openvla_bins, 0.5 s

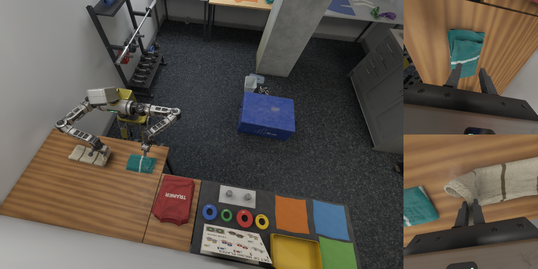R -831 165 1484, -11 56 82, -98 -19 -1, 11. L -461 156 1458, -28 73 63, -24 58 -78, 40. Base. Camera 2361, 2 -48 -87

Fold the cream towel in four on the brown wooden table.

111 121 121 126 137 126 13 128 128 128 128 128 128 92 128 128 128
